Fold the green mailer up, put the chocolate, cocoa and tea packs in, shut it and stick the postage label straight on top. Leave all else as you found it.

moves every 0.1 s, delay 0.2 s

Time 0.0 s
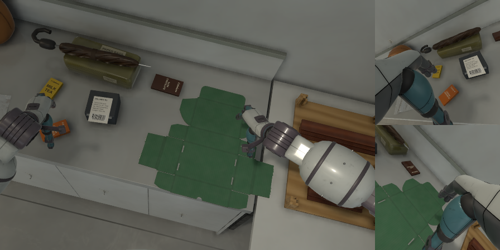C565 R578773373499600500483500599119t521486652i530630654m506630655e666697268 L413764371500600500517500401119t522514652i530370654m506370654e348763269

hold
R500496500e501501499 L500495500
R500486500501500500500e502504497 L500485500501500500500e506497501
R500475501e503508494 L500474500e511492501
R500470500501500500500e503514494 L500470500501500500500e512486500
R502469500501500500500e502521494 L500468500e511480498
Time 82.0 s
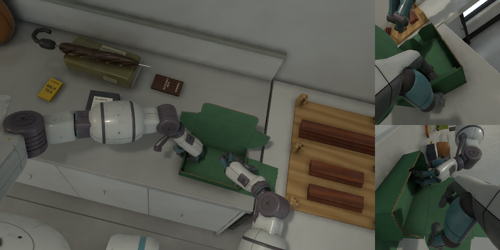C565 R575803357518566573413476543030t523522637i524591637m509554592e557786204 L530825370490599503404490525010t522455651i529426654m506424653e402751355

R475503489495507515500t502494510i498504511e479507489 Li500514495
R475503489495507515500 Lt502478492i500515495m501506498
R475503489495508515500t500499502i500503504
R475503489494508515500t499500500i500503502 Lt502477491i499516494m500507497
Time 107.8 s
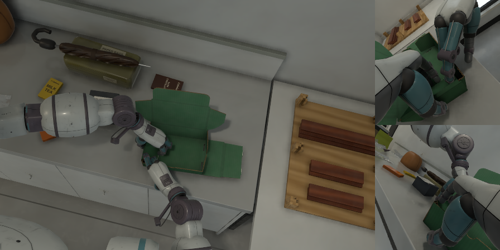C565 R497820352473583549460444572051t521513652i521613652m509554593e538792197 L496821375496600502403496522051t521478653i530407655m506406655e367746356

Ri501481501 Li500500499
R500507503i501479501
R499500503i501478501
R499492503i502478500e484509506 L500501502500497501500t500496500m500504500
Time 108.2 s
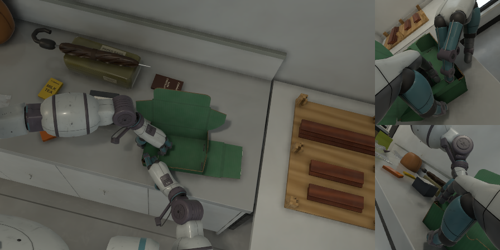C565 R497819353473582550460443572049t521513652i520611653m509554593e539792197 L496821375496600502403496522051t521478653i530406655m506406655e367746356

R498487501i503480500e485508506 L500502502499491501500t500497500i500502500m500501500
R498488500i502484499e490506504 L499503500499490501500t500494499i500504499m500502499
R499492500498501499500i500503500e496503503 L498504499500494500500i500503500
Ri499512500e498501501 L498505500t501495499i500503500m500503499
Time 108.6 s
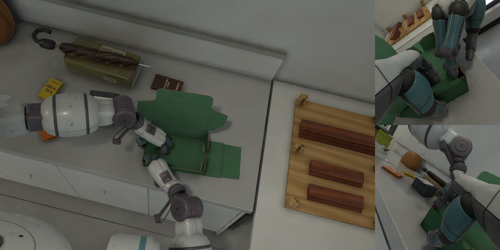C565 R496815353474584547459446574038t521513652i523589653m509554593e535794199 L496822376495600500401495513047t521475653i530407654m506408654e366746356

Rt499500500i499514500 L498506501i500503500
L498506501t501495500i500504500m500504500
Rt501500500 L497507500
Rt501500500 L496506500t500495500
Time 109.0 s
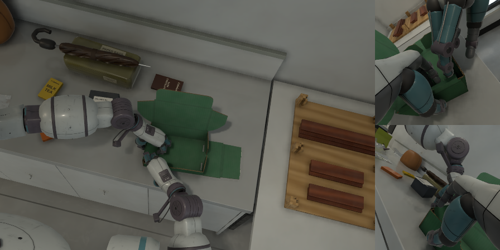C565 R496814353475585546460447575045t521513652i521602653m509554593e534795199 L496823376495600501401495511042t522472653i530410654m506409654e365747355

Rt499500500 L495507501
Rt499500500 L495508501t500499500i500502500m500502500
L495509501
L494509501
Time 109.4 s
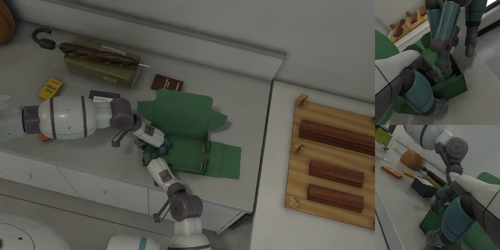C565 R497814353475585546460447575046t521513652i521603653m509554593e534795199 L495823376496600501401496511041t522470653i530410654m506409654e364747354

L493509501
L494509501500500502500
L497507501500500503500t500497499
L498506501500500504500t500498499
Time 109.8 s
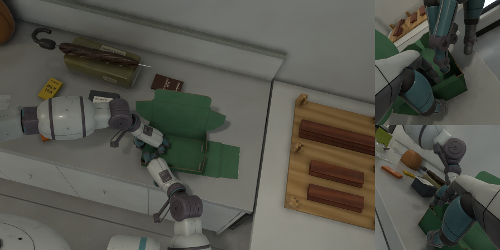C565 R496814353475585546460447575046t521513652i521603653m509554593e534795199 L494824376496600501401496511041t521471653i530410654m506410654e363747354

L498506501500500504500e506495505
L498506501500500504500t500497500
L500503501500500503500t500494499i500505499m500504499
L501500500500500502500t500493499i500505499
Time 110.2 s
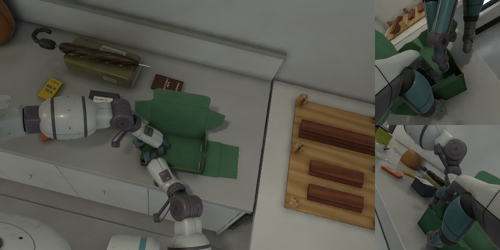C565 R496814353475585546460447575046t521513652i521603653m509554593e534795199 L493826377492600501401492511042t521472653i530410655m506410654e365746355

Lt500492499i500506499m500504499
Lt501492499
Lt501492499i500506499m500504499
Lt501492499
